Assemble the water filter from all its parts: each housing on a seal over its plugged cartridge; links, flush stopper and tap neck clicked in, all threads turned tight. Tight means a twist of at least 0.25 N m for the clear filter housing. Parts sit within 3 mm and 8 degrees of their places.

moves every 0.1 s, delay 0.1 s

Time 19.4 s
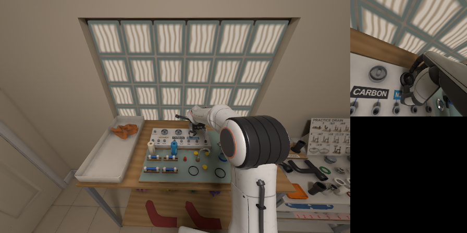C536 R532658419496600502536500593034t522529658i522604660m509563592r486559582l469559574e539549293

Rm500500509r500499505l501496505
R501497498t500500502m500500509l502496505
R502487495i500499500m500500506r500500503l501497505
R504476490500501500500t502499501r500500503l500500503
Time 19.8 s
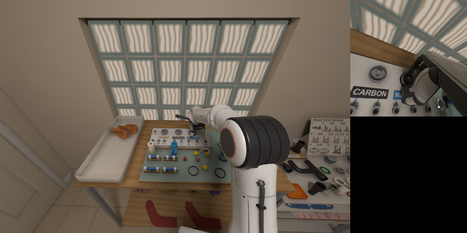C536 R532658419496600502536500593036t520528662i522607665m509562601r486558587l470555579e539549293

R510470478500507500500m500500502r500500503l500500502
R515470466499513499500r500500503l501501502
R517469460499515499500r500500503
R517469458499514499500t500501500r500499503l500501502
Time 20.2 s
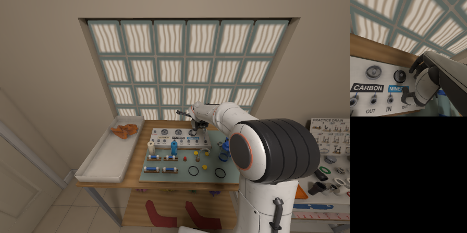C536 R535648412496600502543500590036t521527663i522606665m509562605r486558590l470554582e540543282

R518471457498514499500t500501498i500499498
R519472455498515499500t500501500i500499500
R520477453498515499500t500504499i500496499m500500499r500500499
R520483451497516498500t500501500i500499500m500500501r500500501
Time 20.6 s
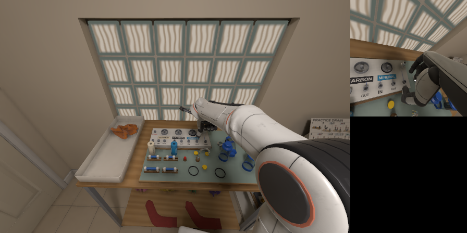C536 R544634392497600504564499577034t522528662i522605664m509562605r486557593l470555584e542538263

R521490449497517498500t500503499i500497499m500500499r500500499
R522497449497517499500t500499498i500501498m500500501r500500501
R523503449497517499500t500503499i500497499m500500499r500500499
R522508450497517499500t501508498i501493498m500500496r500500496l501501497
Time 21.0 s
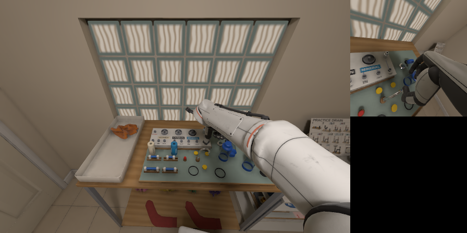C536 R553629370499600503581499558031t522530662i522603663m509562605r486557593l470555584e544536246

R519515455497518499500t501499499i500501499m500500501r500500501l501500501
R517522461497518499500t500496500i499504500m500500501
R513535470497511499500t500497500i500503500m500500501r500500502l500500501
R509546478t500498499i500502499m500500501r500500501l500500501
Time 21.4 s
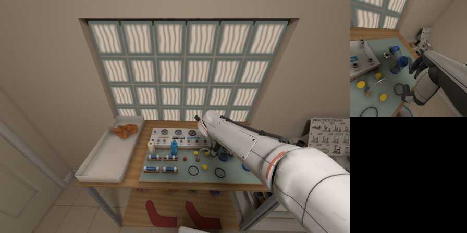C536 R562635351500600502594499535029t522532660i522602662m509562605r486557593l470555584e545537236

R505551488498501499500
R502549495i500501499m500500501
R500536499
R500522499
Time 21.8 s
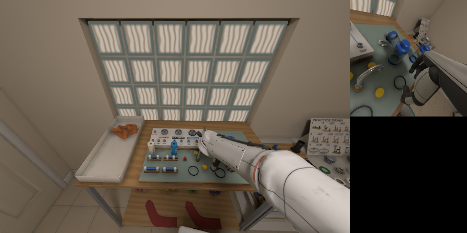C536 R564656345501600500595499532032t522530659i522604661m509562606r486557594l470555585e544536243

R500510499
hold
hold
hold
